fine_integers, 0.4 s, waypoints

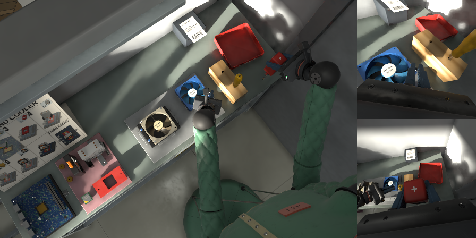R 552 -373 1112, 72 16 -67, 21 -98 -1, 42. L 614 -161 883, 55 -53 -65, -70 -72 0, 8. Base. Camera 330 166 2135, 19 -12 -97, -50 -87 0
55165,-37322,111159,-27738,-2972,-12311,4180,61402,-16050,88341,24044,-9789,11153,769,0,0,0

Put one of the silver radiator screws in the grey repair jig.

55122,-37322,111245,-27735,-2973,-12321,3149,61429,-16076,87927,24031,-9789,11178,26,-3,-1,0
